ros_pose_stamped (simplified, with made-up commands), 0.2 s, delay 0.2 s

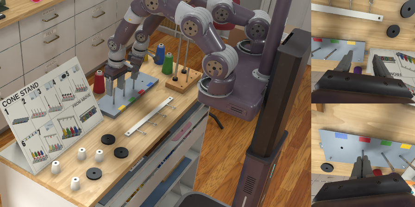R 527 -9 72, 9 4 -99, -34 94 1, 7. L 487 210 131, 1 1 -100, 10 100 1, 60. Base. Camera -371 1495 1188, 37 -72 -59, -85 -51 9
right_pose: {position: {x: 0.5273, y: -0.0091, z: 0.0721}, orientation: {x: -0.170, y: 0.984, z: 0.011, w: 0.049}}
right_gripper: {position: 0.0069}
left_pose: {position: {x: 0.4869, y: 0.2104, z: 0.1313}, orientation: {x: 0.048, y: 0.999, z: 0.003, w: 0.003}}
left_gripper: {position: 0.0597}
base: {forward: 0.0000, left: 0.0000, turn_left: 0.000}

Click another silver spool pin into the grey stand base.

right_pose: {position: {x: 0.5277, y: -0.0089, z: 0.0712}, orientation: {x: -0.170, y: 0.984, z: 0.009, w: 0.047}}
right_gripper: {position: 0.0218}
left_pose: {position: {x: 0.4866, y: 0.2103, z: 0.1315}, orientation: {x: 0.048, y: 0.999, z: 0.004, w: 0.003}}
base: {forward: -0.0002, left: 0.0002, turn_left: 0.000}
